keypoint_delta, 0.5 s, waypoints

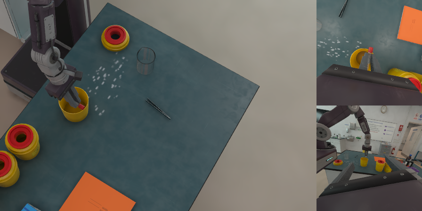R -646 1384 919, 86 10 -51, -44 -36 -82, 110. L -178 1564 672, 27 95 -18, -51 -2 -86, 11. Camera 1710, 7 92 39, 100 -7 0

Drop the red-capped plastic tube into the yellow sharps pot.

R500500500500500499499500499 L493502521500502510495501502
